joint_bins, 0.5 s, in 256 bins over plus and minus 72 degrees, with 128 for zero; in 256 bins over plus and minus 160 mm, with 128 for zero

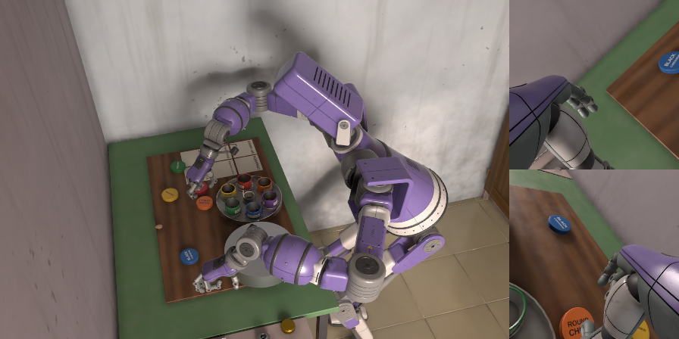R joints 113 50 -76 108 72 -64 24, 560 -121 82, 0 0 -100, 82 57 0, 34, tips 16 13 110, 15 80 110, 6 44 74, -10 40 65. L joints 128 71 -89 107 76 -62 30, 559 301 117, 0 0 -100, -99 17 0, 79, tips 15 1 125, 24 -93 126, 6 -94 126, -10 -40 66. Torso joints 327. Base. Camera 572 1262 1396, -10 -74 -67, -98 18 -5

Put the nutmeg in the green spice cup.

130 90 131 59 145 133 79 88 128 128 128 128 128 128 128 128 128 128 128 128 128 128 128 128 128 128 128 210 128 128 128 128 128 128 128 128 128 128 128 128 128 128 128 128
